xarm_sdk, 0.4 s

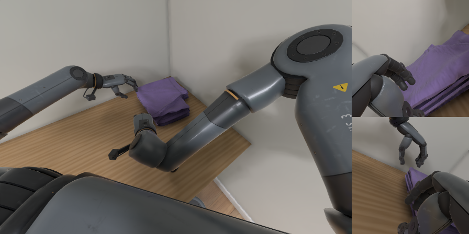R 346 224 94, 23 25 -94, 85 41 32, 34, tips 17 21 124, 26 72 125, 6 72 125, -15 73 121. L 527 364 118, 31 -22 -93, -68 64 -37, 47, tips 17 -15 124, 26 -78 125, 6 -79 125, -15 -79 121. Base. Head 14 52. Camera 123 19 520, 60 15 -79, 24 -97 0
right.set_servo_cartesian([346.4, 223.8, 93.6, 161.2, -6.9, 118.2])
right.set_gripper_position(304)
right.move_thumb(16.7, 21.3, 123.8)
right.move_index(25.8, 72.2, 124.8)
right.move_middle(5.6, 72.0, 124.5)
right.move_ring(-14.9, 72.5, 120.5)
left.set_servo_cartesian([527.2, 364.2, 117.6, -158.0, 2.9, -132.1])
left.set_gripper_position(418)
left.move_thumb(16.8, -14.9, 123.6)
left.move_index(26.4, -78.5, 125.1)
left.move_middle(5.6, -78.9, 124.9)
left.move_ring(-15.4, -78.9, 120.8)
base.move(0.0, 0.0, 0.0)
head.move(14.0, 52.1)

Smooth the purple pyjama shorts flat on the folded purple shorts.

right.set_servo_cartesian([346.4, 223.5, 93.6, 161.2, -6.8, 118.2])
right.set_gripper_position(303)
right.move_thumb(16.8, 21.5, 124.1)
right.move_index(25.7, 71.9, 124.8)
right.move_middle(5.6, 72.1, 124.5)
right.move_ring(-15.3, 72.5, 120.5)
left.set_servo_cartesian([520.0, 431.9, 101.0, -151.9, 2.9, -131.8])
left.set_gripper_position(457)
left.move_thumb(16.8, -12.4, 123.6)
left.move_index(26.4, -80.1, 125.1)
left.move_middle(5.6, -80.9, 124.9)
left.move_ring(-15.4, -80.5, 120.8)
base.move(-0.1, 0.0, 0.0)
head.move(14.1, 52.1)
